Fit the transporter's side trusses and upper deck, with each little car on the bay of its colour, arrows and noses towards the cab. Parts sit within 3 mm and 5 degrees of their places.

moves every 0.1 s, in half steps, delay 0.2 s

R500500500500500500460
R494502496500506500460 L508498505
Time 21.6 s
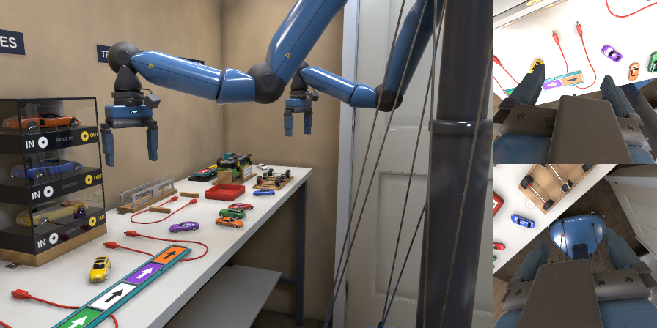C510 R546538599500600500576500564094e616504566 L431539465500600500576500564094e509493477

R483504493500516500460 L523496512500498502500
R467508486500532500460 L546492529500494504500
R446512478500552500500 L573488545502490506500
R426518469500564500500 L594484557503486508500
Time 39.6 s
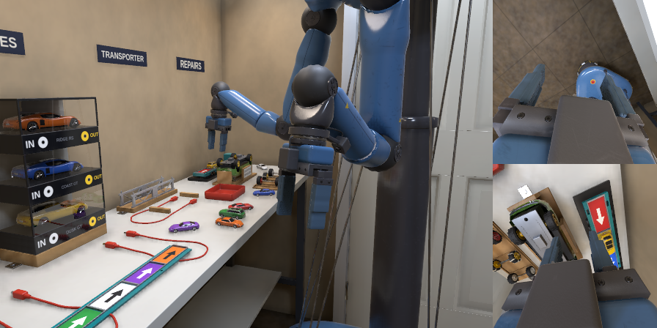C510 R469556623490599506418488556046e538530582 L520555406488598487459507591094e575533466

R543502403492534505500
R548502408490534505500
R552502416490534503500
R555510422490534499500
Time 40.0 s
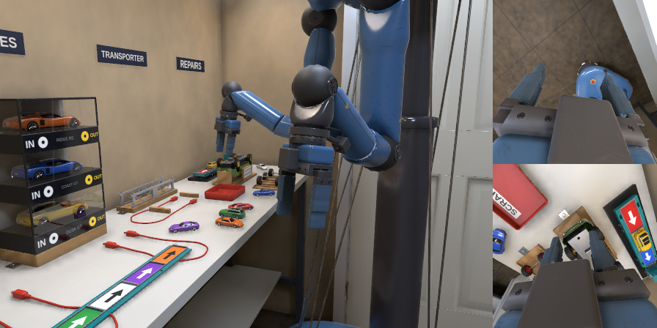C510 R478556600485599506436486576046e554533571 L520555406488598487459507591094e575533467

R557520428489534493500
R562532437489534487500
R566542443491534483500
R567550449493530484500
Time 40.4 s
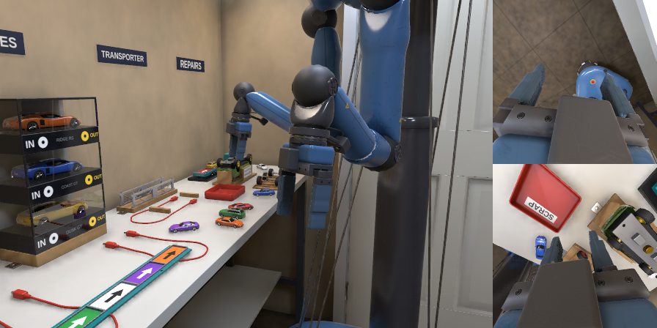C510 R490558583487599503458491590046e569533568 L520555406488598487459507591094e575533467

R567550457495526486500
R560542468497520492500
R549534479500516498500
R533522488500510500500
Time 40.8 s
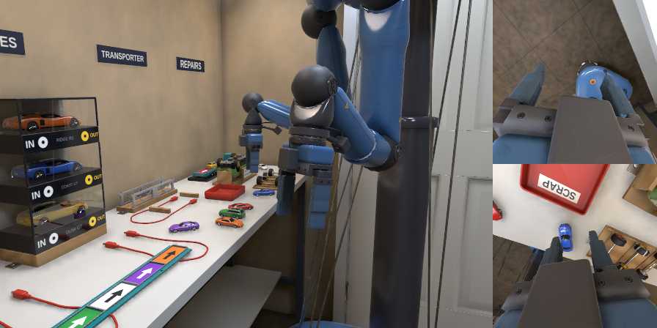C510 R505568572499600500479500598046e583530569 L520555406488598487459507591094e575533467

R520512493498506500500
R508506495
hold
R500500500
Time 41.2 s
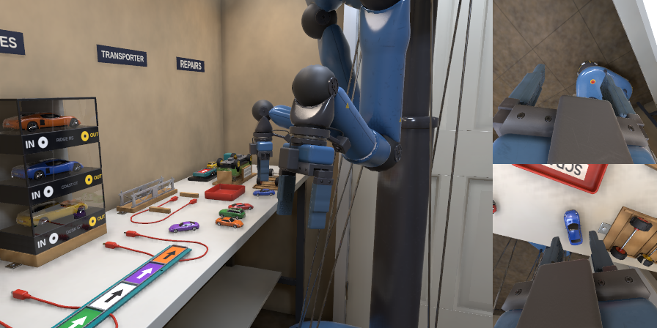C510 R513574568500600500488500599046e592527571 L520554406488598487459507591094e575533467

hold
R500500500
R500510500
R500524500
R502534500
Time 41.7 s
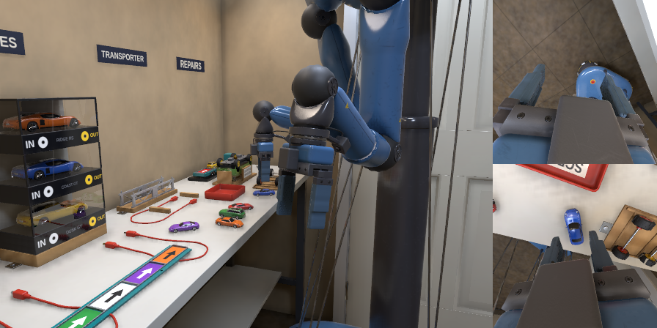C510 R513574568500600500488500599046e592527571 L520555406488598487459507591094e575533467

R502538500
R500536500
R500528500
R500518500
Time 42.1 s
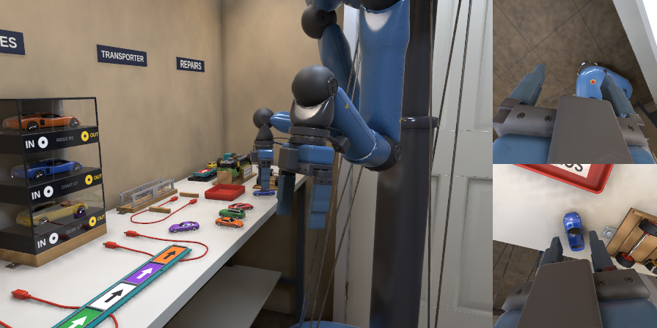C510 R513581568500600500488500599046e593526571 L520555406488598487459507591094e575533467

R500510500
hold
hold
R500500500500500500478
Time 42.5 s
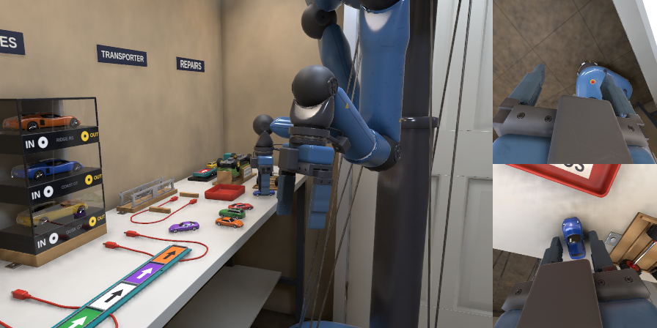C510 R513585568500600500488500599046e593526571 L520555406488598487459507591094e575533467

hold
hold
hold
hold
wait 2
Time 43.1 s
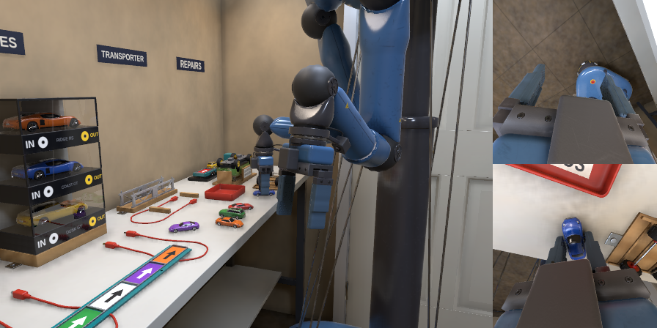C510 R513586568500600500488500599030e593526571 L520555406488598487459507591094e575533467

hold
R500500500500500500494
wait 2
R500496500
R500492500
R500486500
R502480500
R500470500
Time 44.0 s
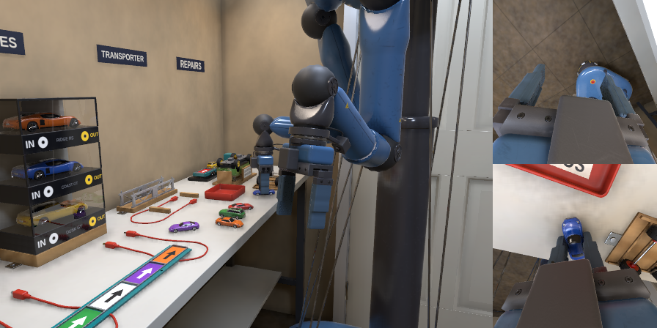C510 R513584568500600500488500599029e593526571 L520555406488598487459507591094e575533467

R500464500
R500458500
R500456500
R496454502500502500500
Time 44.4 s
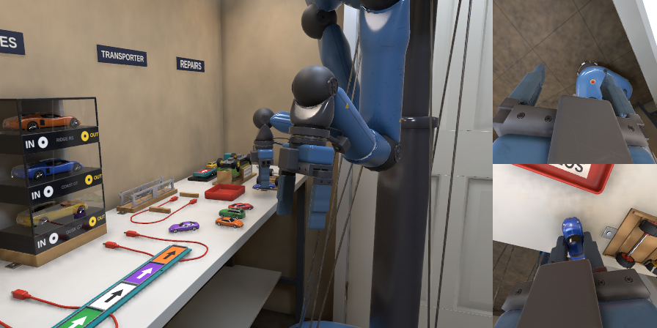C510 R513578568500600500488500599029e593526571 L520555406488598487459507591094e575533467

R490454507500508500500
R481454513500516502500
R471454520500524504500
R460454531501534512500
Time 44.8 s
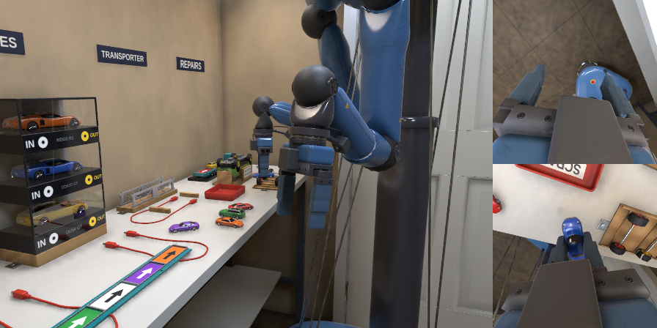C510 R512568569499600500491500600029e590527570 L520555406488598487459507591094e575533467

R451454542501542518500
R447454550501544520500
R448456556501546520500
R452462560499546518500
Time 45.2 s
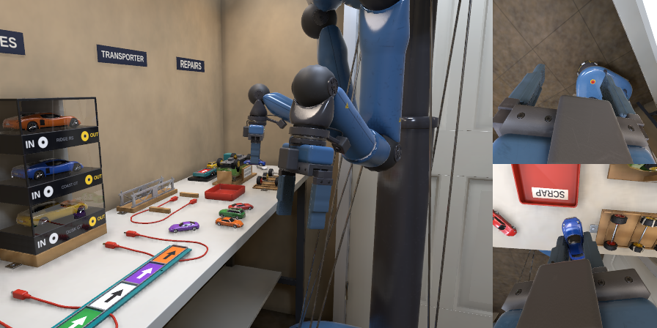C510 R504558575491600501515501599029e583530567 L520555406488598487459507591094e575533467

R455470565499546514500
R457478569499546512500
R457484573499546510500
R459490579498546506500
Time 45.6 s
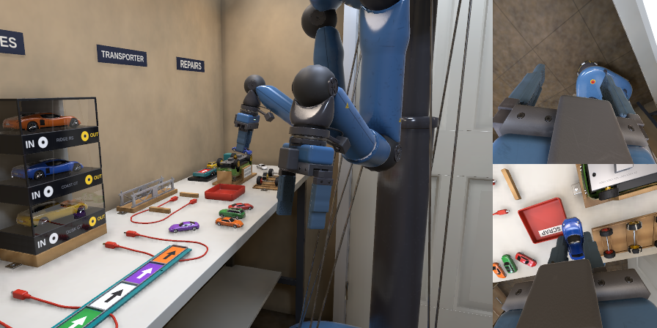C510 R493550588479598505548505587029e572532566 L520555406488598487459507591094e575533467

R464496583496546504500
R468498586496546504500
R468500590496546502500
R471500594494546500500
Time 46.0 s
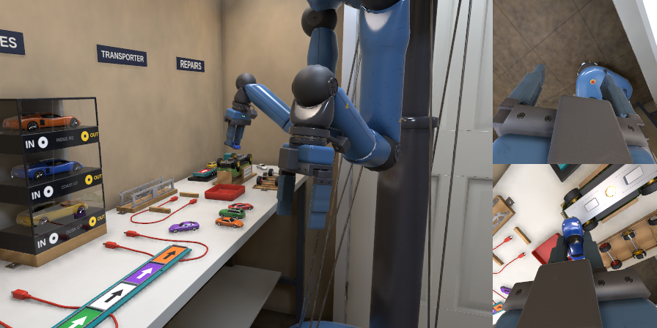C510 R484548606477597511575511565029e558533570 L520555406488598487459507591094e575533467

R473500598492546501500
R475508604490546497500
R477518606487546491500
R481534606483544483500
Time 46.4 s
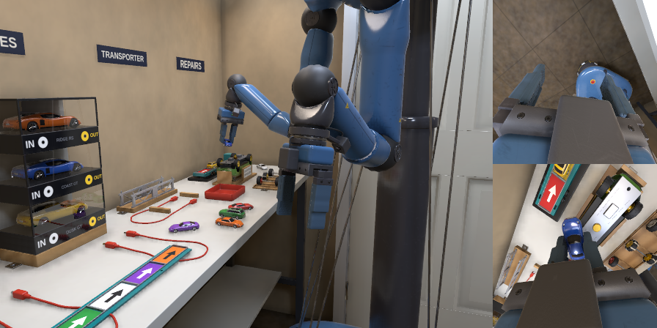C510 R477548627481597513593514534029e545532579 L520555406488598487459507591094e575533467

R485548605478544479500
R486560611483544483500
R484564615489544491500
R487558603496538498500
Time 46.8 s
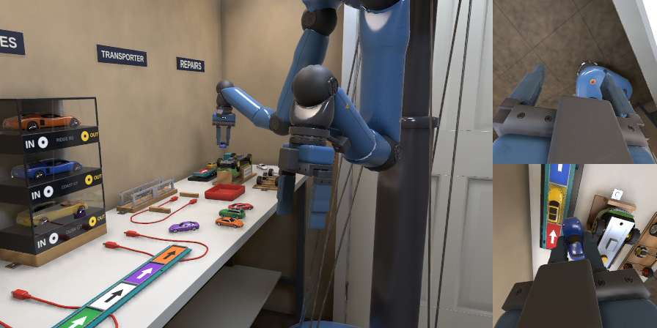C510 R473555650495600504600505498029e530525596 L520555406488598487459507591094e575533467

R490546585502530500500
R494532559502520500500
R494520534502512502500
R497510514502506502500
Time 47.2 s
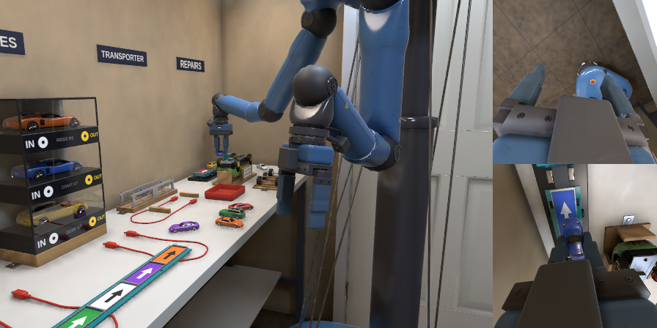C510 R470568675501600500595499468029e521512615 L520554406488598487459507591094e575533467

hold
R500500500
hold
hold
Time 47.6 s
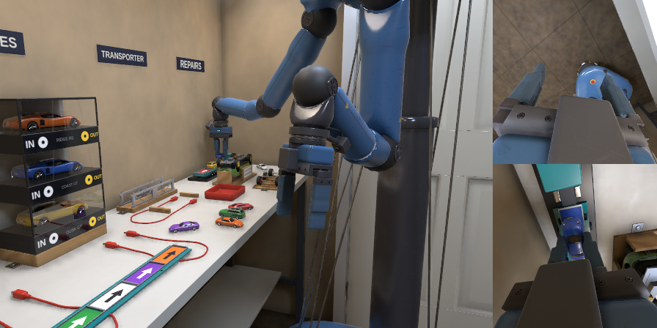C510 R470570678500600500593500464029e520511616 L520555406488598487459507591094e575533466

R498510500
R498522500
R500528500
R500528500
R500522500
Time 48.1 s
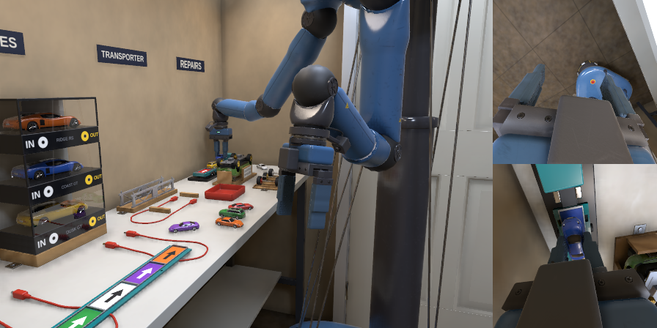C510 R469573678500600500593500464029e520511616 L520555406488598487459507591094e575533467

R500514500
hold
hold
R502502500500500500517
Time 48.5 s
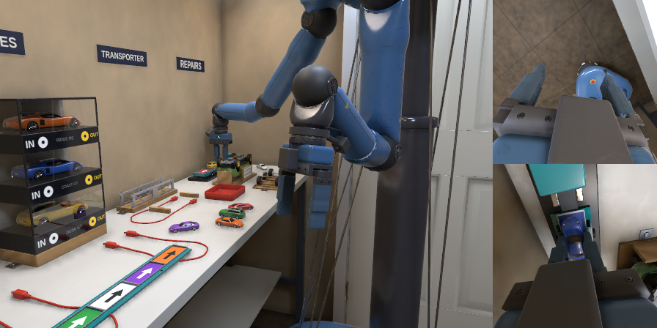C510 R469578678500600500593500464029e520511616 L520554406488598487459507591094e575533467

hold
hold
hold
hold
hold
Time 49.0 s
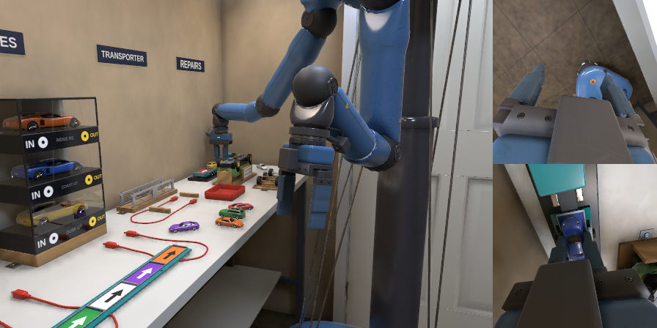C510 R469578678500600500593500464035e520511616 L520555406488598487459507591094e575533467

hold
hold
R500482500
R500462498
R501436488500496500500
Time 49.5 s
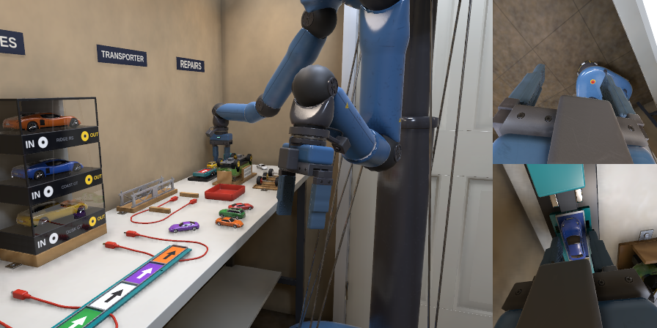C510 R470578678500600500593500464046e520511616 L520555406488598487459507591094e575533467

R504416472500488500500
R510420441500478500500
R514436415500468500500
R517464395502456502500
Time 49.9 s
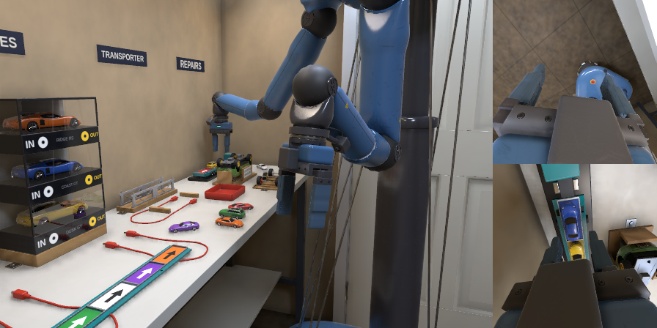C510 R470561672499600501596501472046e522515611 L520554406488598487459507591094e575533467

R516486381506448504500
R517498376509446507500
R517500376511444509500
R517502374511444507500
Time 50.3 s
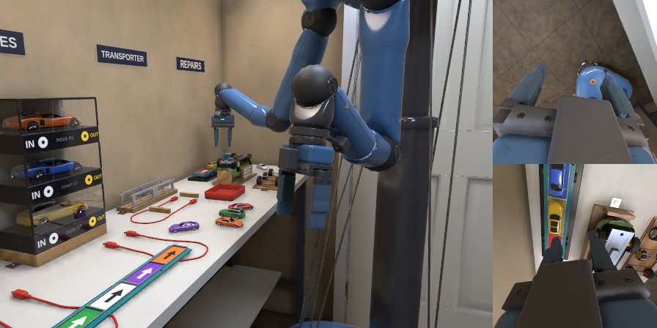C510 R473556650496600504600504503046e529524599 L520555406488598487459507591094e575533467

R517502374508446503500
R517500376504446502500
R517500376504444502500
R519504374502444500500
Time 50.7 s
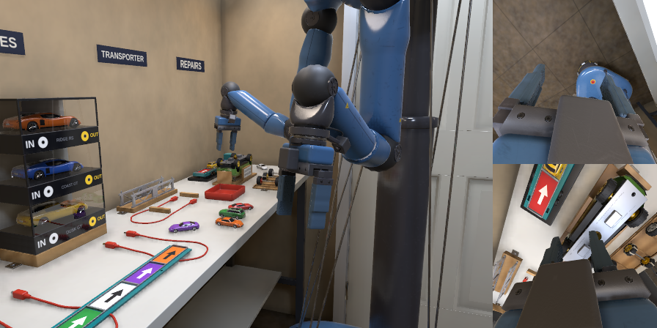C510 R477556623488599509590507543046e543531580 L520555406488598487459507591094e575533467

R519506372500444498500
R519510372500444496500
R521518372500444494500
R521528372497446490500
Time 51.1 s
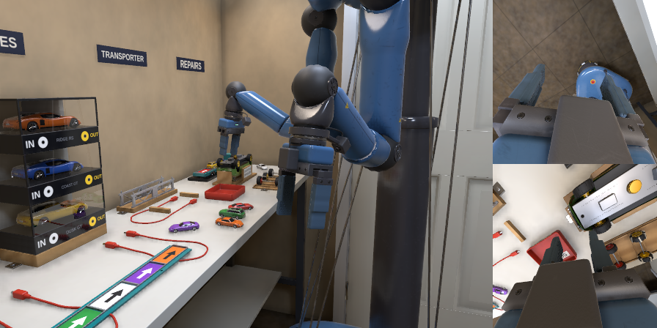C510 R481556596486599505564505576046e557533570 L520555406488598487459507591094e575533467

R521534374497446488500
R523540376499444484500
R523544376499444484500
R523540374499444488500
